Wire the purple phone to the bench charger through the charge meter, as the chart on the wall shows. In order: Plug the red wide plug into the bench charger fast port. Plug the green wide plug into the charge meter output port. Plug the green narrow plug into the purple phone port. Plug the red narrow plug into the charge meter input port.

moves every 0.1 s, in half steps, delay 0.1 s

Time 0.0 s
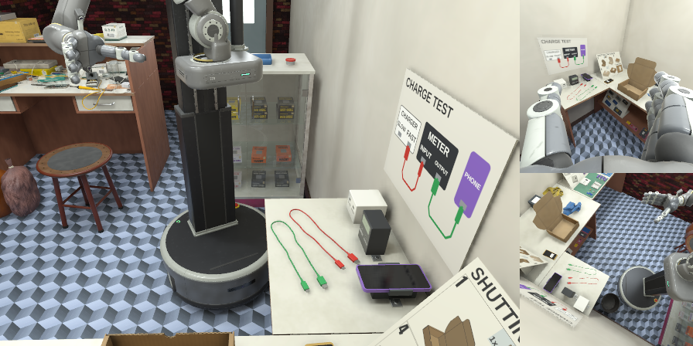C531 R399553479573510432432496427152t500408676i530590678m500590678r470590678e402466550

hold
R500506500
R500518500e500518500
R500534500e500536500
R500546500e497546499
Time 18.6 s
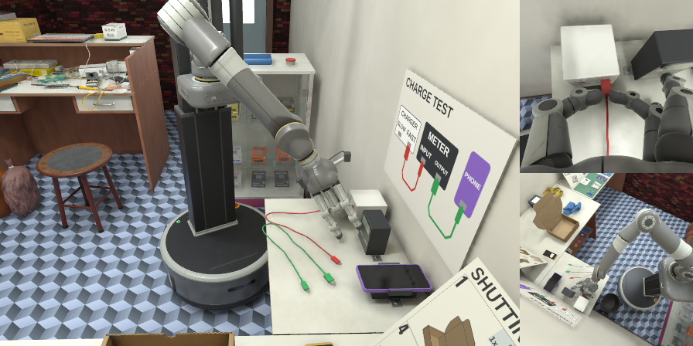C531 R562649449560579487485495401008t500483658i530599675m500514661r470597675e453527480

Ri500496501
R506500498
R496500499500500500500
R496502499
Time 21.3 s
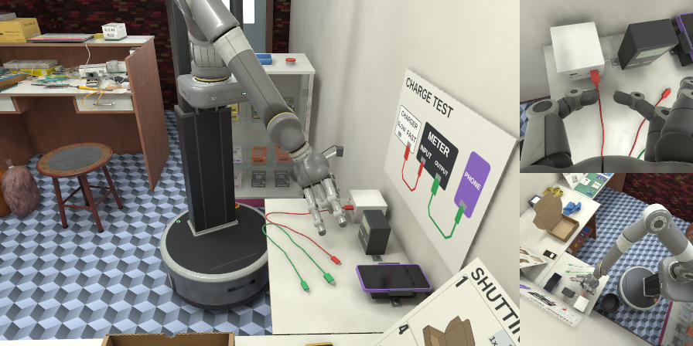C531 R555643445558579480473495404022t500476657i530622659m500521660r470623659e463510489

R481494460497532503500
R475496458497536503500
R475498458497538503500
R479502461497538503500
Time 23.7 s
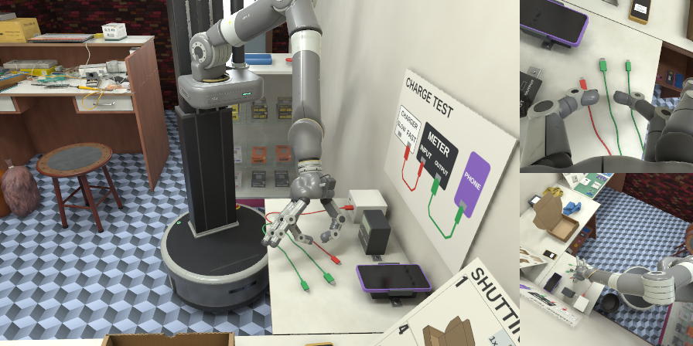C531 R537646407508578438404488473021t500477657i530625657m500522660r470625657e524518515

R500502500 B514500500
hold
hold
hold
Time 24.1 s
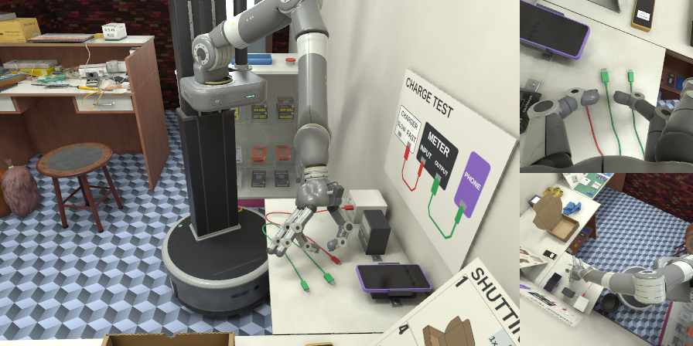C531 R539646403508578438405488473021t500477657i530625657m500522660r470625657e527518509

hold
hold
hold
hold
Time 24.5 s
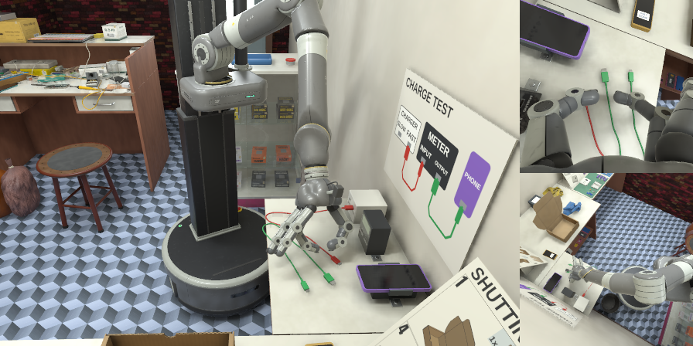C531 R540647403508578438405488473021t500477657i530625657m500522660r470625657e527518509

R501514485
R505526471
R505532465
R506532466
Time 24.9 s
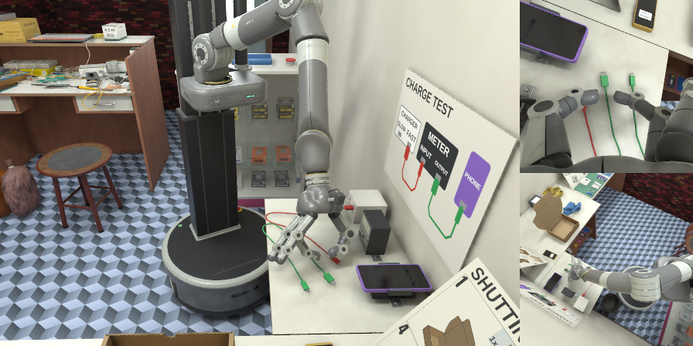C531 R540651398508578438405488473021t500477657i530625657m500522660r470625657e527521506

R503526478e505534484
R502520487
R502518493
R499518496
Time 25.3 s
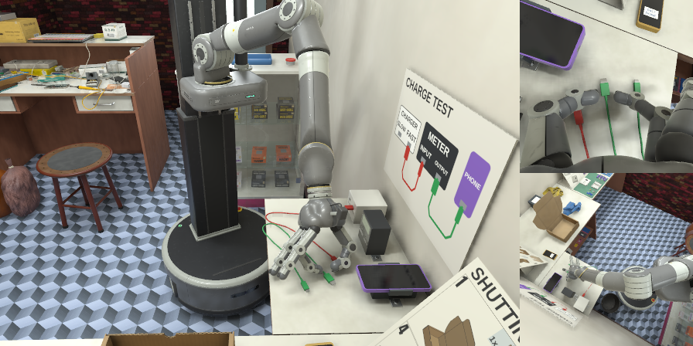C531 R541656394508578438405488473021t500477657i530625657m500522660r470625657e527528502

R499512496
hold
Rt500499501
hold
Rt500498502
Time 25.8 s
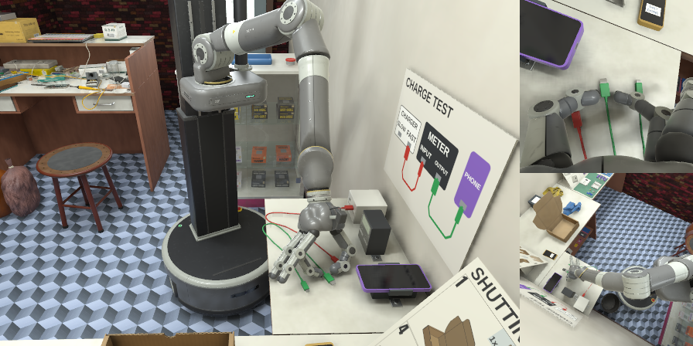C531 R541658393508578438405488473021t500477657i530625657m500522660r470625657e527530501

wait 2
Rt500498502
Rt500503501m500496500
Rt500504501m500495500
Rm500495500
Rt500504500m500495500
Rm500495500
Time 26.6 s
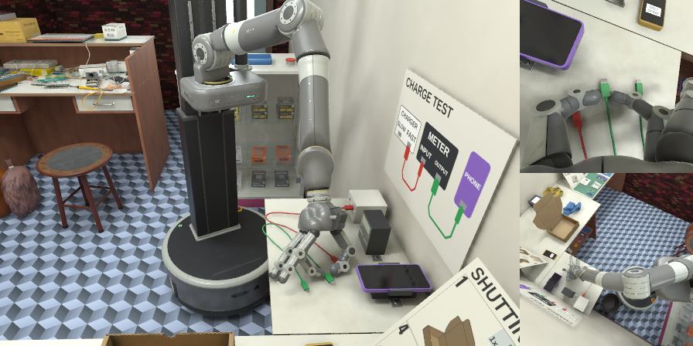C531 R541658393508578438405489473014t500480657i530625657m500517660r470625657e527530501

Rt500503500m500495500
Rt500501499m500496498r500500501
Ri500497503m500496497r500497503
Rt500503498i500495505m500495497r500495504
